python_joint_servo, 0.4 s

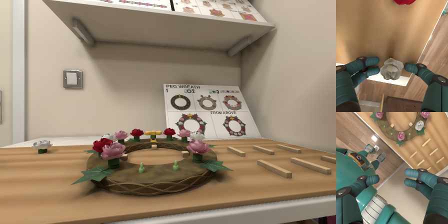R joints 158 74 -75 115 142 -106 129, 300 -143 1168, -1 1 -100, 70 -71 -1, 49, tips 0 -33 130, 12 32 131, -12 32 131. L joints 122 113 -103 122 -81 77 -138, 385 420 868, 0 1 -100, -98 -19 0, 48, tips 0 33 130, 12 -32 131, -12 -32 131. Torso joints 384. Base. Head -9 0. Camera 184 -15 981, 99 -16 0, -16 -99 0
right.servo_j([2.760, 1.300, -1.305, 2.004, 2.473, -1.846, 2.256])
right.gripper.move(0.049)
right.move_thumb(0.000, -0.033, 0.130)
right.move_index(0.012, 0.032, 0.131)
right.move_middle(-0.012, 0.032, 0.131)
left.servo_j([2.122, 1.979, -1.794, 2.133, -1.416, 1.339, -2.403])
left.gripper.move(0.048)
left.move_thumb(0.000, 0.033, 0.130)
left.move_index(0.012, -0.032, 0.131)
left.move_middle(-0.012, -0.032, 0.131)
torso.move(0.384)
base.move(0.000, 0.000, 0.000)
head.move(-0.164, -0.001)

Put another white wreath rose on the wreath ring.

right.move_thumb(0.000, -0.034, 0.130)
right.move_middle(-0.012, 0.033, 0.132)
left.servo_j([2.124, 1.978, -1.792, 2.131, -1.411, 1.346, -2.404])
left.gripper.move(0.013)
left.move_thumb(0.000, 0.016, 0.129)
left.move_index(0.012, -0.011, 0.131)
left.move_middle(-0.012, -0.012, 0.131)
